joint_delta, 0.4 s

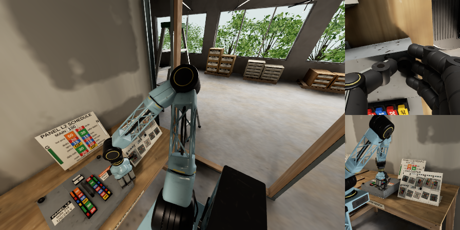R joints 73 42 84 144 -61 50 -110, 426 -27 114, 0 0 -100, -97 23 0, 20, tips 0 -20 175, 30 17 177, 0 24 178, -30 18 177. Torso joints 527. Base. Camera -12 129 836, 44 -70 -56, -84 -53 0

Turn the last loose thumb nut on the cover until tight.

R474392433500595405885484t500517494i500492498m500486496r500492498 T499 B500500500
